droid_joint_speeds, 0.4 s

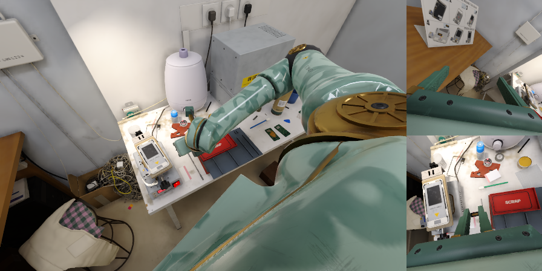R joints 72 62 -106 134 50 -92 -52, 394 -274 154, 52 -13 -84, -24 -97 0, 19. L joints -7 116 -82 135 -59 -86 28, 239 457 247, 91 -6 -41, 10 -93 36, 110. Torso joints 375. Base. Head -46 51. Camera 105 -55 655, 43 -45 -78, -72 -69 0

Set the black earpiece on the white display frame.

[0.01, -0.71, 0.08, -0.26, 0.32, -0.42, 0.34, 0.88, 0.00, 0.00, 0.00, 0.00, 0.00, 0.00, 0.00, 0.00, 0.000, 0.000, 0.000, 0.000, 0.00, 0.00]
